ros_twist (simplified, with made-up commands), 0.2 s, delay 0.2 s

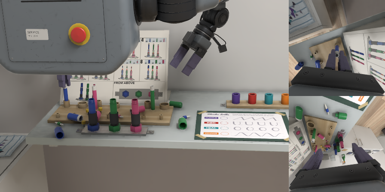R 467 -215 199, -30 54 -79, -88 -48 0, 94. L 552 232 107, 0 1 -100, 88 -47 0, 14. Base. Camera -1018 -364 621, 93 17 -33, 17 -98 -4

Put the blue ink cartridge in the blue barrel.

right_twist: {linear: {x: 0.000, y: 0.000, z: 0.000}, angular: {x: 0.00, y: 0.00, z: 0.00}}
right_gripper: {position: 0.094}
left_twist: {linear: {x: -0.015, y: -0.010, z: 0.129}, angular: {x: 0.00, y: 0.00, z: -0.07}}
left_gripper: {position: 0.009}
cmd_vel: {linear: {x: 0.000, y: 0.000}, angular: {z: 0.00}}
